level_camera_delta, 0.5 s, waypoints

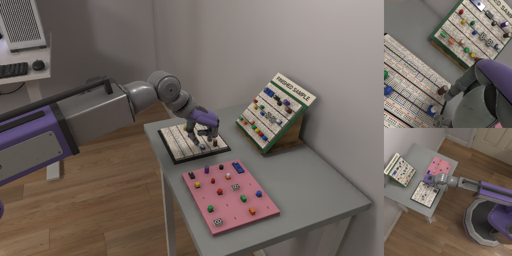R 29 528 724, 1 100 0, 93 -1 36, 8, tips 15 29 122, 15 69 123, 7 35 81, -9 31 75, -18 31 67. Camera 1379, 0 56 83, 100 1 0

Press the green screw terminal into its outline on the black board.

R577480334500500500503t500499500i500501500m500501505r500501504l500501504
